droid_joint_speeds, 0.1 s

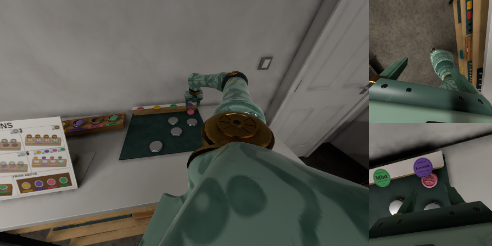R joints 89 93 -104 56 114 -68 44, 291 -804 86, 14 -25 -96, -88 -48 0, 67. L joints 163 59 -137 119 158 -109 81, 359 310 330, 0 0 -100, 0 -100 0, 110. Torso joints 369. Base. Head -70 39. Camera 84 -80 537, 27 -73 -63, -94 -34 0

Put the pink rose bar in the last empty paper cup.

[-0.38, -0.41, -0.29, -0.63, 0.61, 0.45, -0.54, 0.39, 0.02, 0.02, -0.01, 0.01, 0.00, -0.01, 0.00, 0.00, 0.000, 0.000, 0.000, 0.00, 0.00, 0.00]
